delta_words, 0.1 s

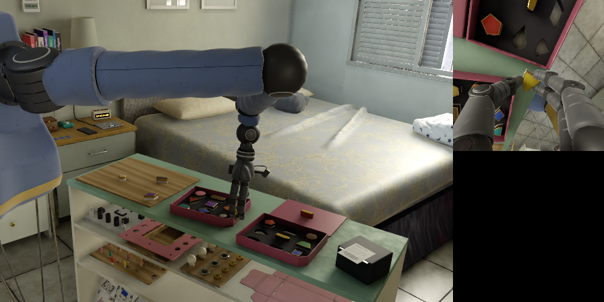R 75 708 1345, -6 98 -17, -25 -18 -95, 18, tips 0 -21 176, 15 18 178, -15 20 178. Base. Camera 798, 2 35 94, 100 -5 0

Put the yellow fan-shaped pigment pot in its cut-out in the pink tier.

R right 33 down 8 near 34 tipnear 2 cw 12 close 15t500509497i500493498m500494498 B500500500
